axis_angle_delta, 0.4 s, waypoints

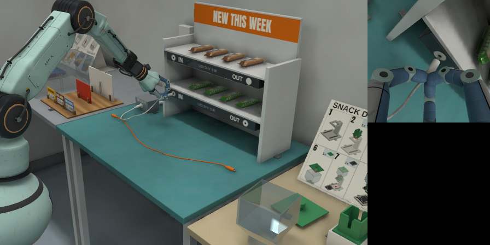R 683 177 136, 69 -15 -71, 17 -92 36, 1, tips 0 -10 133, 5 2 131, -8 6 133. Base. Camera -321 -1084 726, 60 69 -41, 75 -66 1

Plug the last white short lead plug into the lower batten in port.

position: 1.1 0.0 0.1; rotation: 0.03 -0.85 0.52 0.1; gripper: 0.0; thumb: 0.0 0.8 -0.5; index: -0.8 -0.4 -0.5; middle: 1.1 -0.8 -0.9
base: 0.0 0.0 0.0
